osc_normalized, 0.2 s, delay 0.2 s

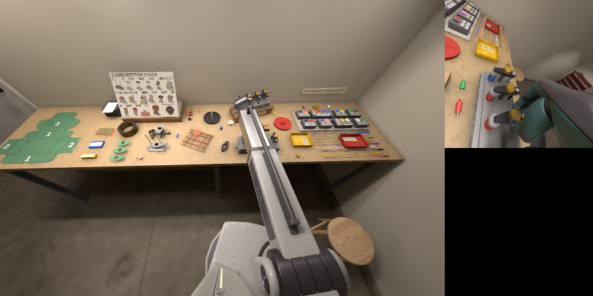R 649 204 975, 0 0 -100, -26 -97 0, 16, tips 15 30 122, 23 62 123, 6 62 123, -8 29 64, -17 31 56. Base. Camera 22 197 1678, 54 19 -82, 34 -94 0

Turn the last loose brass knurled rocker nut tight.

[-0.001, 0.005, 0.007, -0.001, -0.001, 0.020, 0.60, -0.003, -0.019, 0.006, 0.000, 0.010, 0.003, 0.000, 0.010, 0.003, 0.000, 0.000, 0.000, 0.000, 0.000, 0.000, 0.000, 0.000, 0.000]
